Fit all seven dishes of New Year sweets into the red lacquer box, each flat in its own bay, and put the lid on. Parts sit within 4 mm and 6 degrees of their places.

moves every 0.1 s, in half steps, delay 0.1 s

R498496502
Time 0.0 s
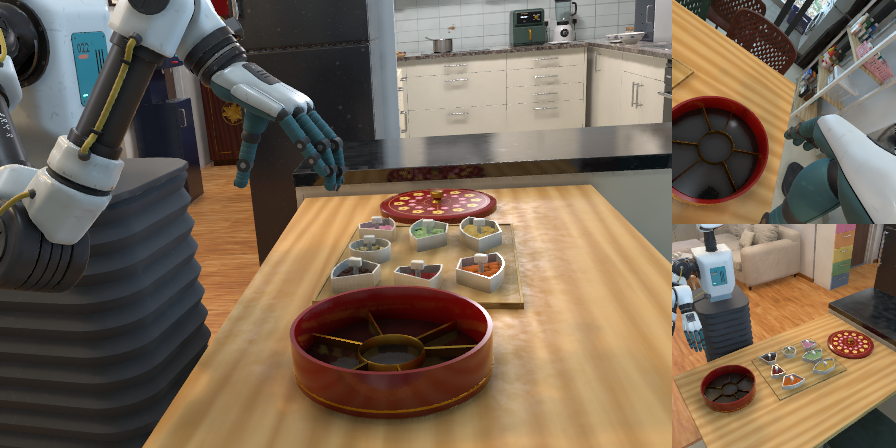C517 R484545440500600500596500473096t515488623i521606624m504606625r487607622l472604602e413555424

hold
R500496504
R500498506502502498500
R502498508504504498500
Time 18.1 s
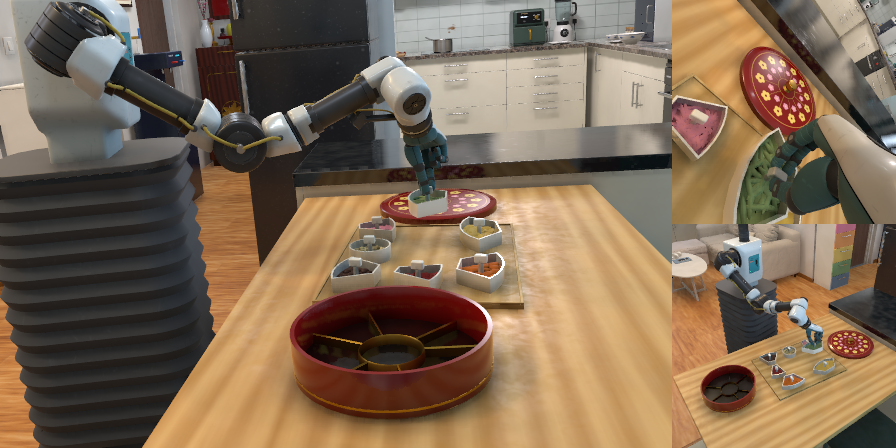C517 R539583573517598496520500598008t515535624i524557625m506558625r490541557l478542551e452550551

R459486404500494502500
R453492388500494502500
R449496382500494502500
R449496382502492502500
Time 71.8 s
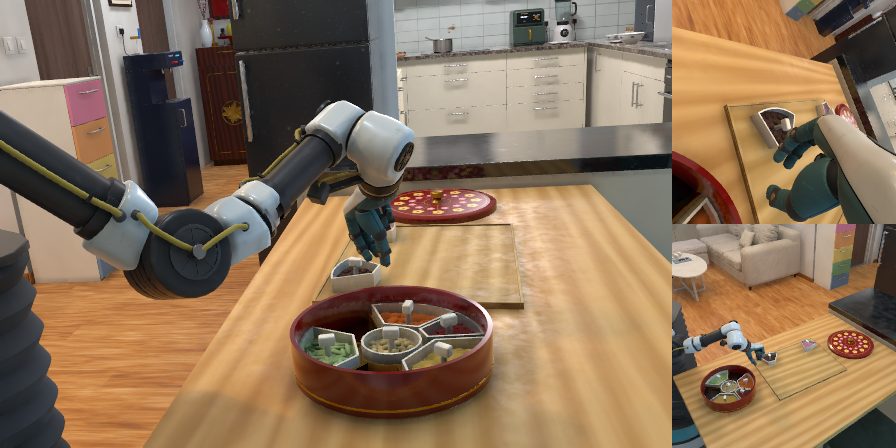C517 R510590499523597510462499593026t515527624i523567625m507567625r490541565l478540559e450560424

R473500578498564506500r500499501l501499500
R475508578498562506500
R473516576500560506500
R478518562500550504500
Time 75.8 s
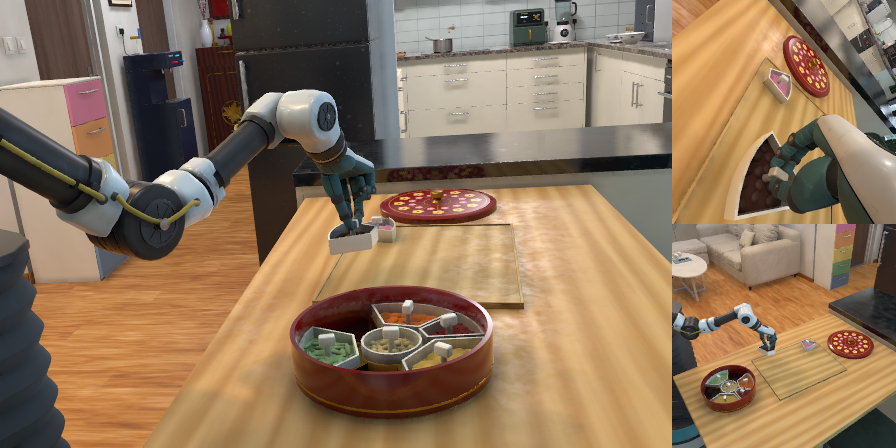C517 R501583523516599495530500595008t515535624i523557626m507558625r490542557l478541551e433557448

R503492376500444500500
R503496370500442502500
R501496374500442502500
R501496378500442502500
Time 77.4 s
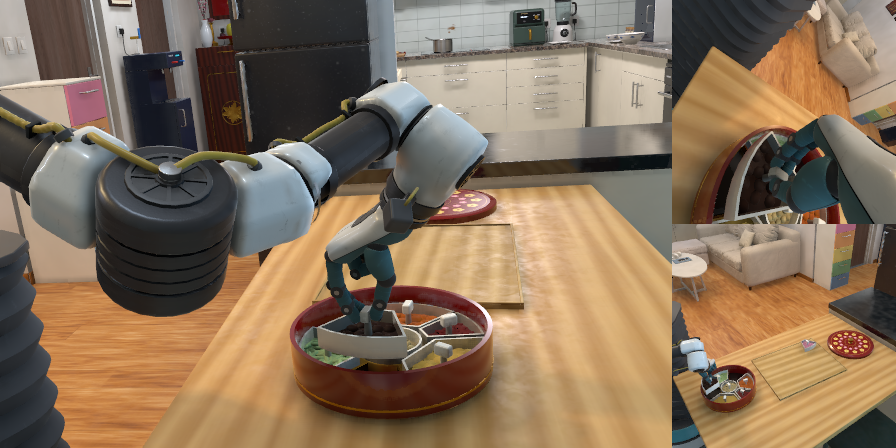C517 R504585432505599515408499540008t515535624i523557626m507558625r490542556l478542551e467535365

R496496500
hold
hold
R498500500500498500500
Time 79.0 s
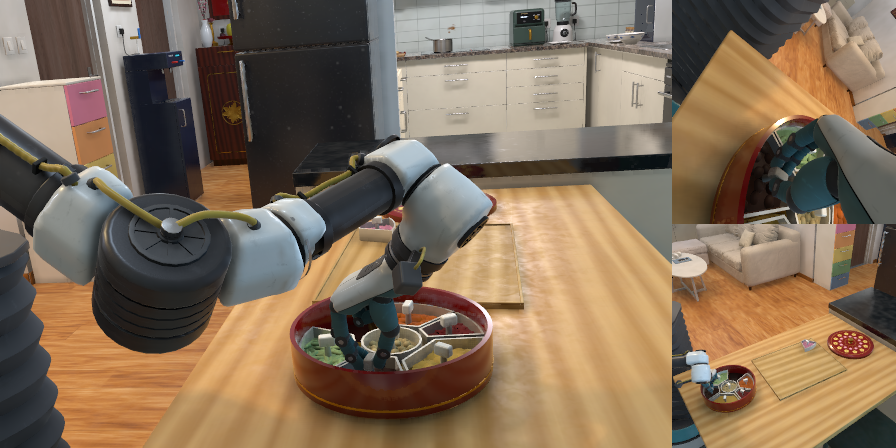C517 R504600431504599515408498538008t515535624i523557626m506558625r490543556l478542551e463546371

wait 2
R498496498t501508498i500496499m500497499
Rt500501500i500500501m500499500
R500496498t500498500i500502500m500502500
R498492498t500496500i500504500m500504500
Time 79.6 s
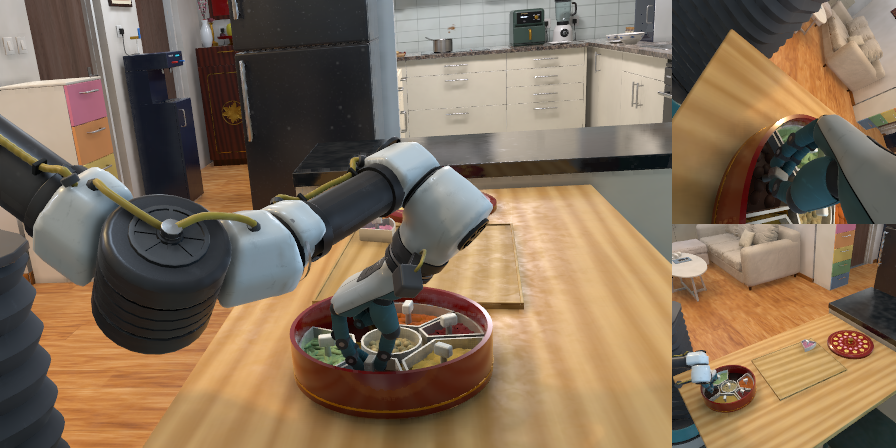C517 R504601431505599515408498538009t515535625i524558626m506558626r490543556l478542551e463546371

R498480498t500492500i500511500m500509500r500499502l500499501
R498464500i500509499m500507500r500498506l501498505
R498450500t500496500i500504499r500499504l500499504
R496446500r500497504l501498504
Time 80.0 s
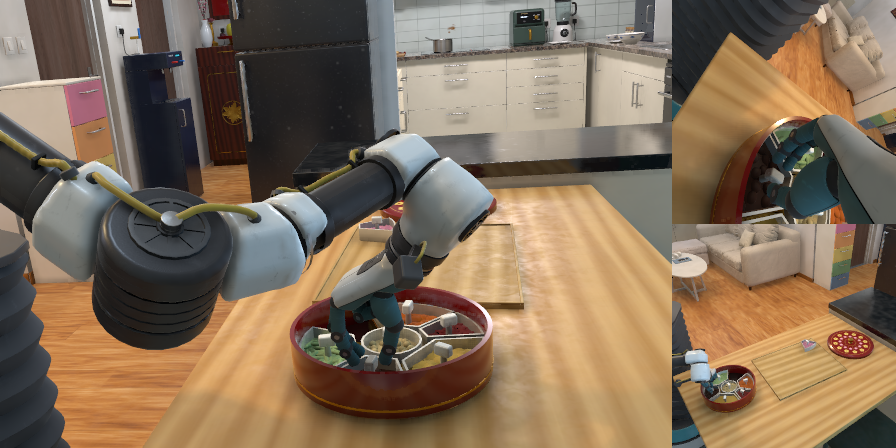C517 R504597431505599515408499538024t515528625i524567626m506566626r490542558l478541552e464544369

R496462500r500499505l500499504
Rl501499504
R498496500r500501503
Rr500500502
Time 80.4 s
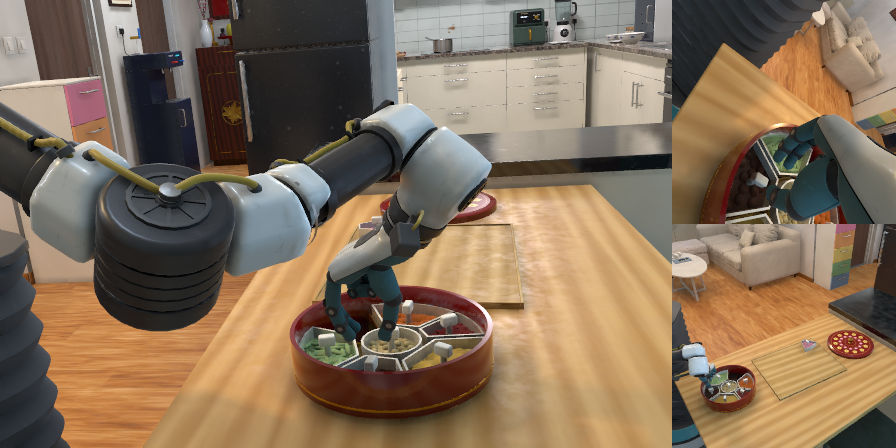C517 R504590431505599515408499538026t515526625i524567625m506567625r490540564l478539558e465539367

R498496500l500500501
hold
hold
R500496500
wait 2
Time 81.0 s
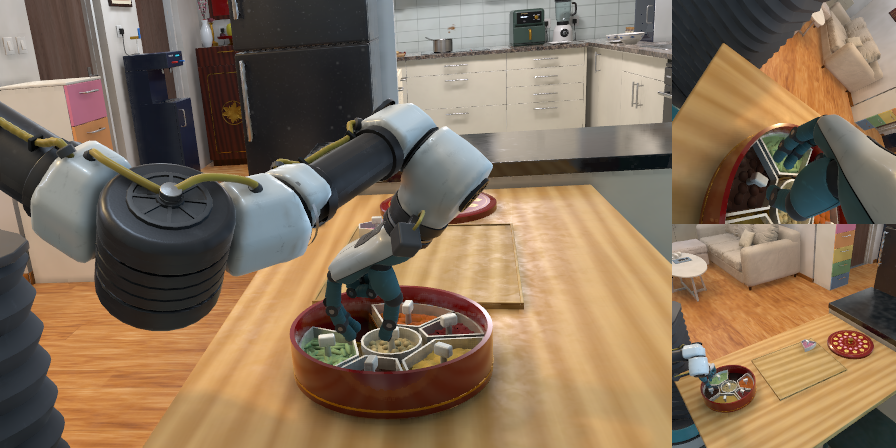C517 R504590431505599515408499538026t515526625i524567625m506567625r490540566l479539560e466539367

hold
B501501499
B503504498
B507508496
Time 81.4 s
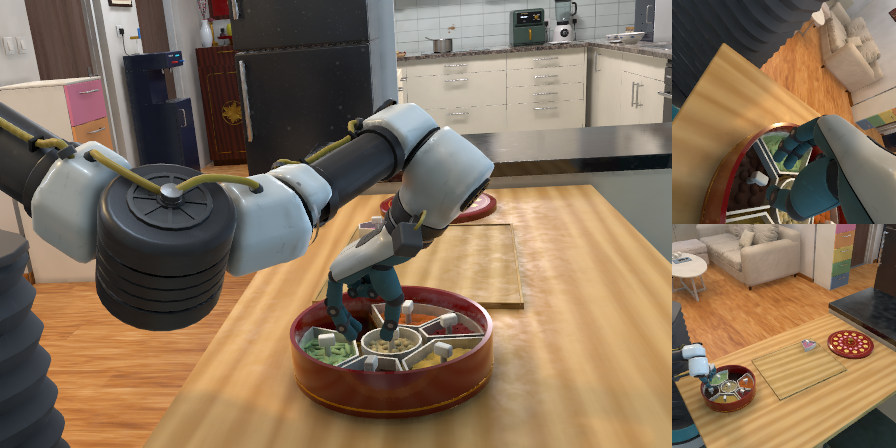C517 R504590431505599515408498538026t515526625i524567625m506567625r490540566l479539560e465539367

R496496504 B511512493
B516517490
B520522488
B523526486
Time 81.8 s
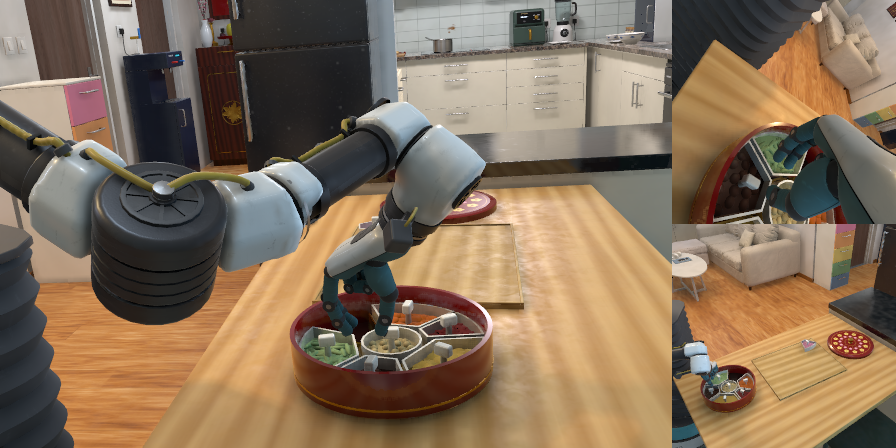C517 R503590435505599515408498540026t515526625i524567625m506567625r490540566l479539560e463539371

B526529483
B530533481
B534536479
B537539478
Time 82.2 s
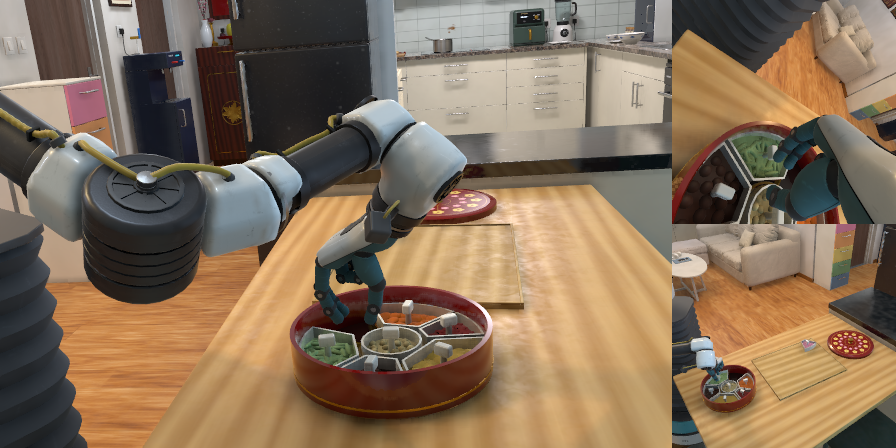C517 R500590444506599515411498545026t515526625i524567625m506567625r490540566l479539560e458539382

B540543475
B542545474
B545548472
B548550471
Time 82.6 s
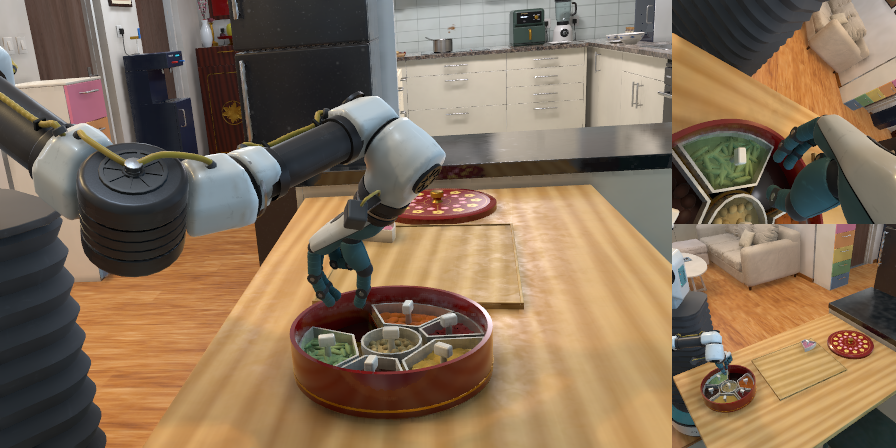C517 R497590458507599514414499551026t515526625i524567625m506567625r490540566l479539560e451539398

B549552470
B551554469
B552555468
B553557467
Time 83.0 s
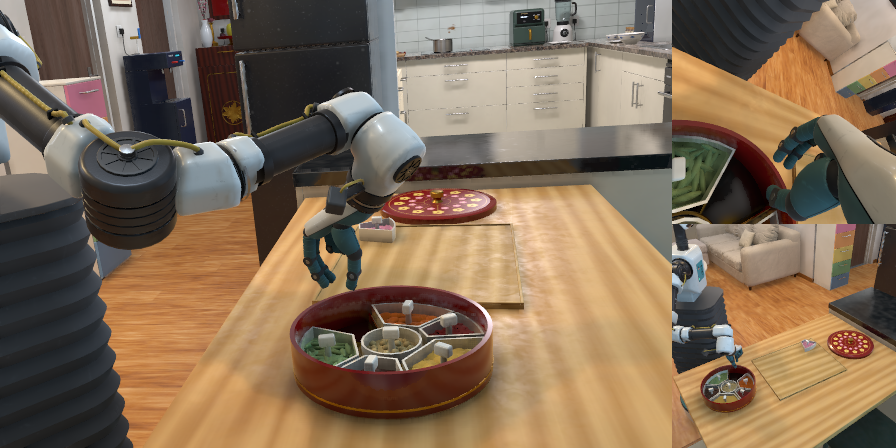C517 R495590476508599514419498558026t515526625i524567625m506567625r490540566l479539560e444539419

B554557467
B554557467
B555558467
B554558467
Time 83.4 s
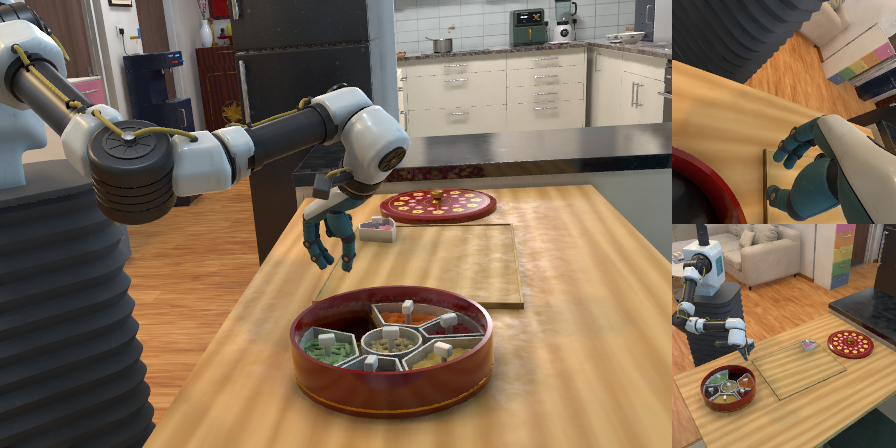C517 R494590494509599513425499566026t515526625i524567625m506567625r490540566l479539560e438539443

B554556467
B552555468
B551554468
B550553469
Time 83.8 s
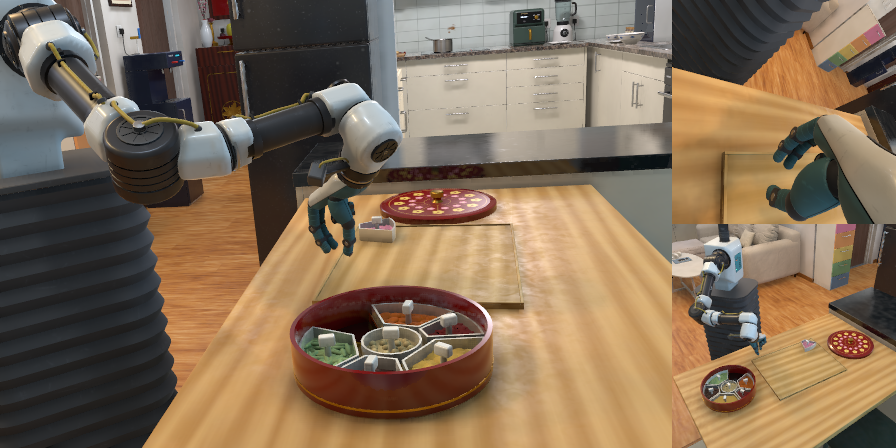C517 R495590513510599512431498572026t515526625i524567625m506567625r490540566l479539560e434539467

B548551471
B546549472
B544547473
B541543475
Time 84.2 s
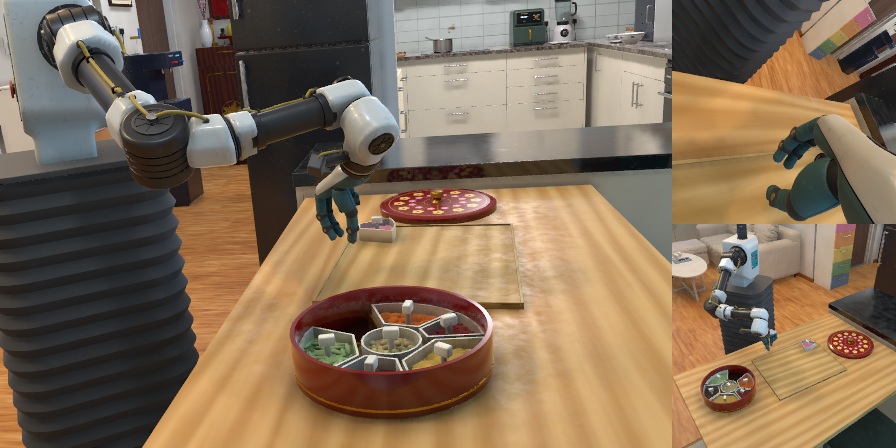C517 R498590529511599511437499578026t515526625i524567625m506567625r490540566l479539560e433540489

B538541476
B534537478
B531534480
B528531483
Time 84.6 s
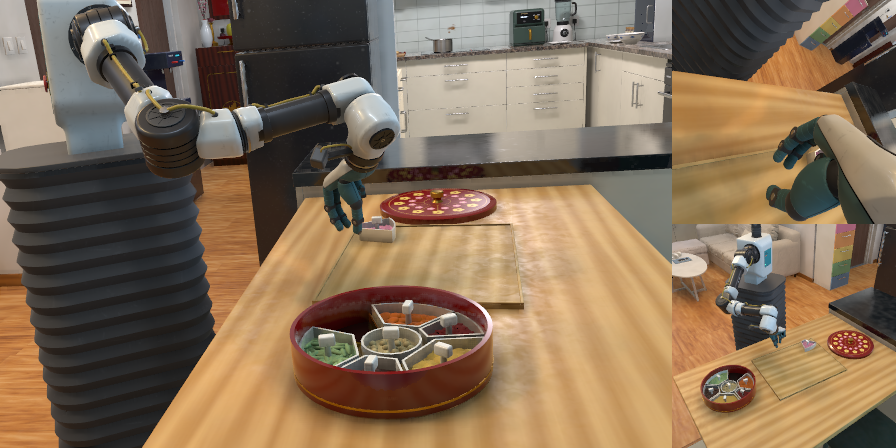C517 R500590542512599510443498582026t515526625i524567625m506567625r490540566l479539560e433540507

B525527485
B521522488
B517518490
B512514492
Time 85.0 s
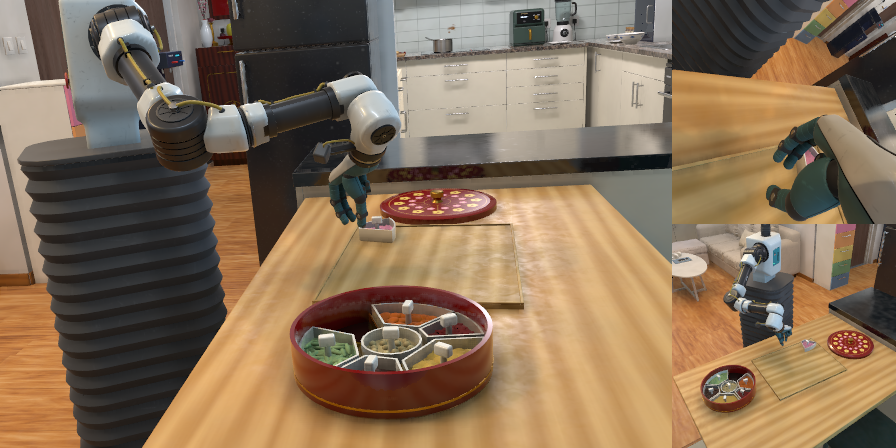C517 R503590550512599510446499584026t515526625i524567625m506567625r490540566l479539560e434539518

B508510494
B505505497
hold
hold
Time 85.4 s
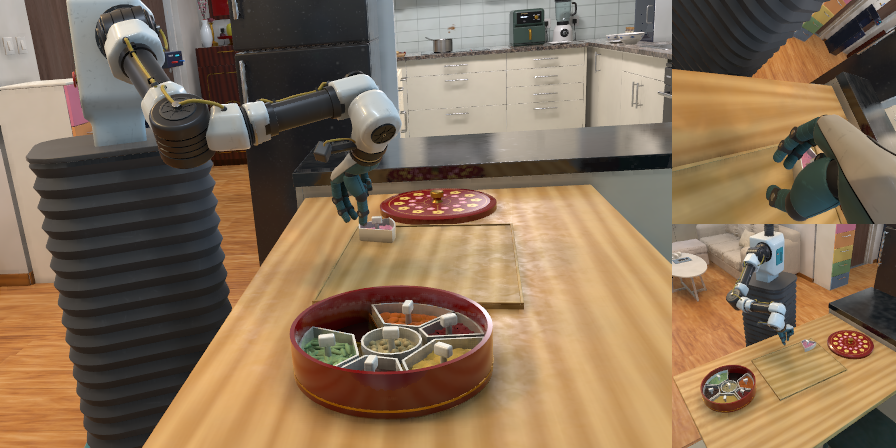C517 R503590552513599509447499585026t515526625i524567625m506567625r490540566l479539560e435539523

hold
hold
hold
hold
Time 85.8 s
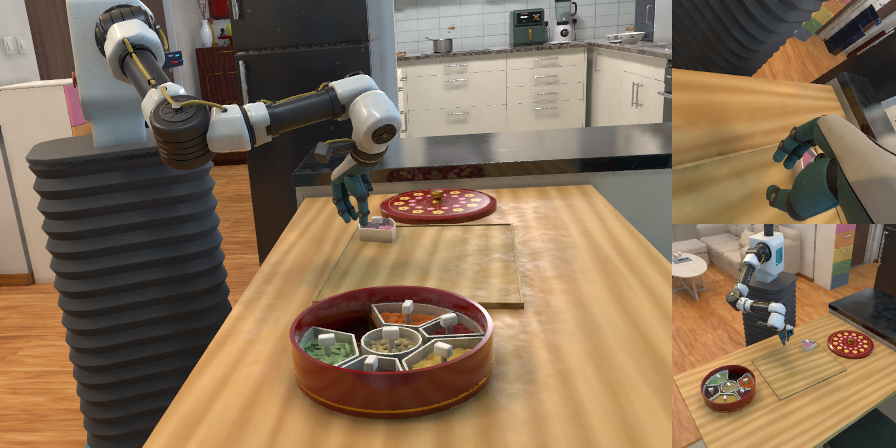C517 R504590552513599510447498585026t515526625i524567625m506567625r490540566l479539560e435540523

hold
hold
R508496526496512506500
R518496552492526512500
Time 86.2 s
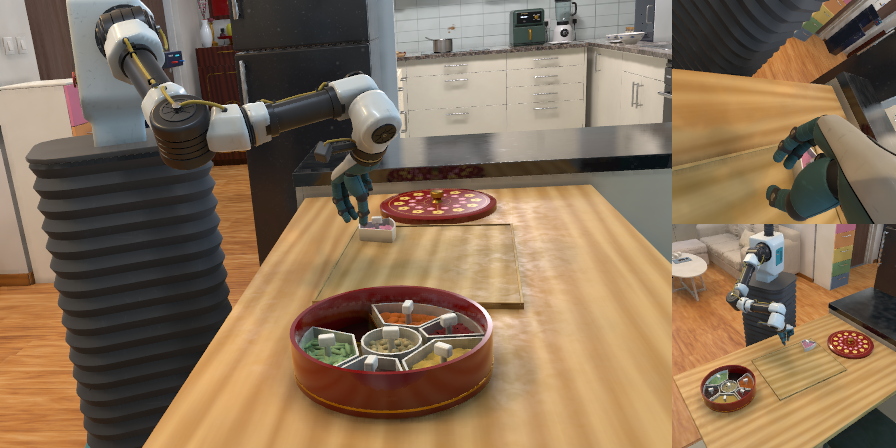C517 R504590552512599509448499585026t515526625i524567625m506567625r490540566l479539560e435540523

R529496580490538520500
R533498594488544524500
R537504604490550526500
R537512602492550528500
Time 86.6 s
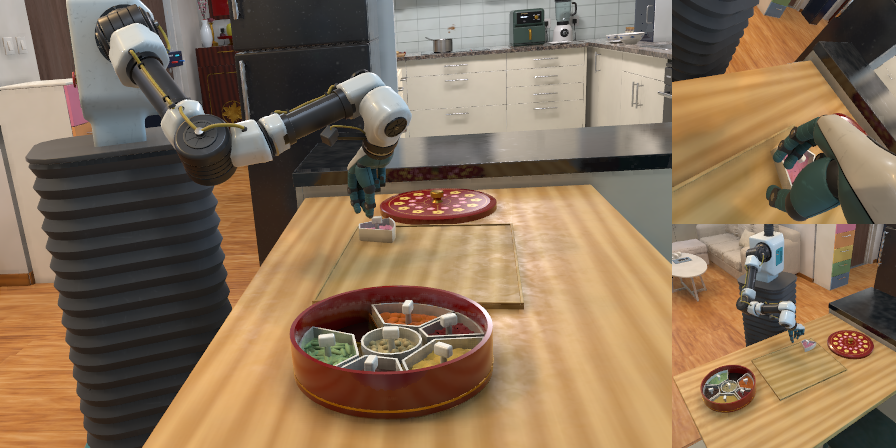C517 R509590568499600501473499596026t515526625i524567625m506567625r490540566l479539560e441550535

R531518584494542524500
R522520564496532518500
R510512534498518510500
hold
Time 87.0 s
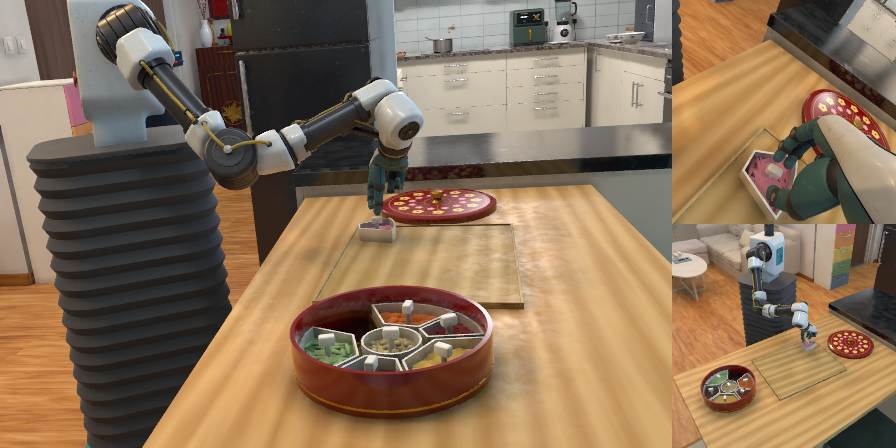C517 R515595584482598500500500600026t515526625i524567625m506567625r490540566l479539560e448558553

R498496500
R498496500500500498500
hold
R496502506
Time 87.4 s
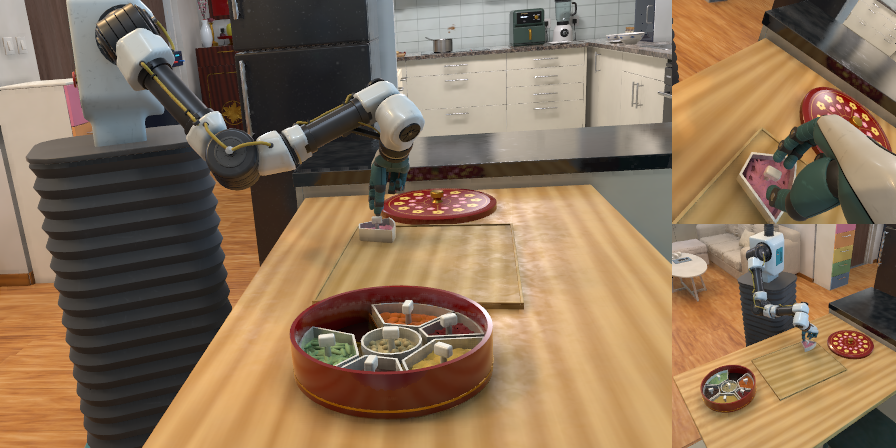C517 R515595584482598500501500600026t515526625i524567625m506567625r490540566l479539560e448559555

R496510512500504498500
R494516514
R496516508
R496516504t500505500i500495500m500495500
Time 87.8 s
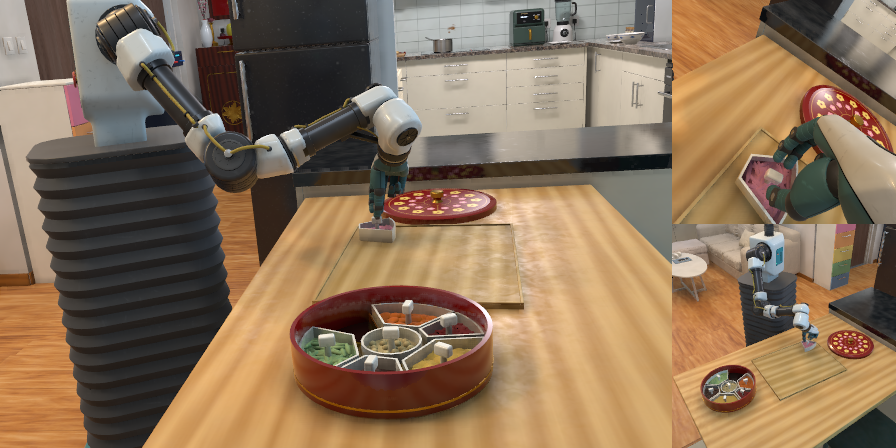C517 R515598586483599500503500600026t515526625i524567625m506567625r490540566l479539560e447560555

R498516502
R498514500t500502500i500499500m500499500
Rt501507498i499498499m500497498r500500499l500500499
Rt500501500i500499500m500499500r499500500l501500500
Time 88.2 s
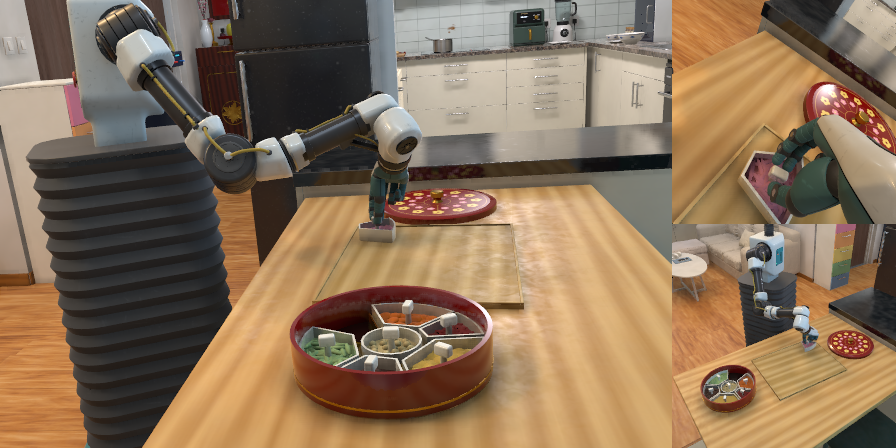C517 R515601586483599501503500600018t515531625i524563625m506564625r490540566l479539560e447561557

hold
Rt500502501i500497501m500496501
Rt500504500i500495500m500495500
Rt500505500i500494500m500494500
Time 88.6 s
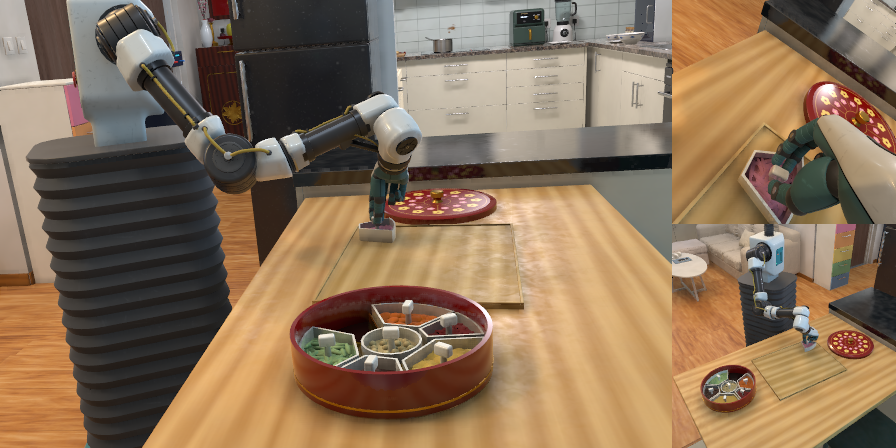C517 R515601586483599501503500600013t515533625i524561626m506560626r490540566l479539560e447561557

Rt500502500i500494500m500500499r501500500
Rt500506498i499498499m500498498
Rt501512496i499496498m500495498r500500497l500500498
Rt502517494i499494497m499493497
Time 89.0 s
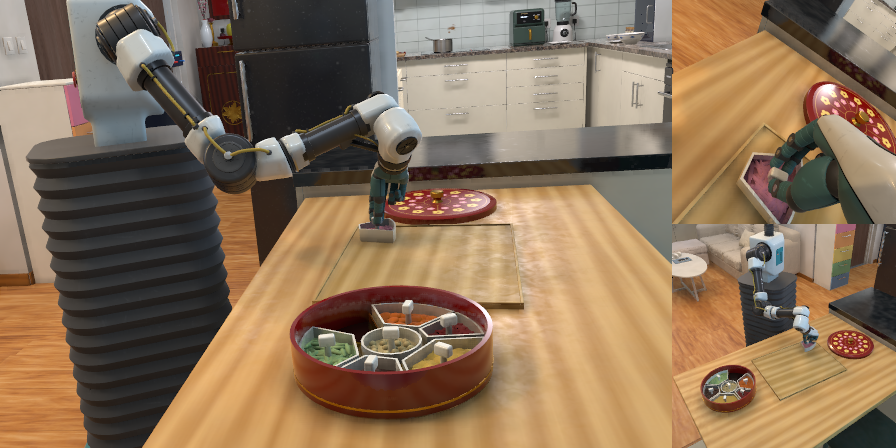C517 R515601586483599500503500600009t515535625i524558626m506559625r490540566l479539560e447561557

Rt502515495i499493497r500500497l501500497
R498492502m499492497r500500497l501501497
R498482502m500493497r500500497
R498462502t502515495r500500497l500500498
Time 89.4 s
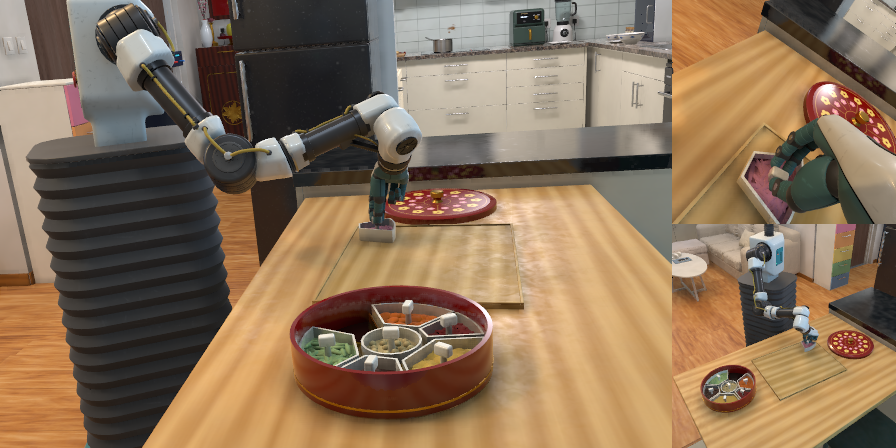C517 R515601586483599501503500600008t515536624i524558625m506558625r490540562l479539556e447561557

R498438502m500493497r500500497l500500498
R498422502
R498422500r500501498l500501498
R498440500
